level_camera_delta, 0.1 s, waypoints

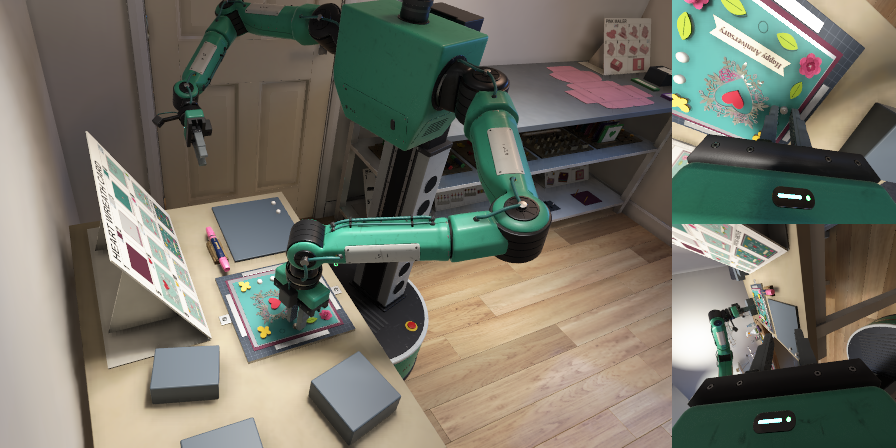R -269 721 1145, 39 44 -81, -18 90 40, 31. L 26 781 658, -1 100 0, 71 1 -70, 17. Base. Camera 1666, 9 62 78, 99 -14 0

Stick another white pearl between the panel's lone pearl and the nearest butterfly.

R500500500499500501500 L497496503500500500500 B500500500
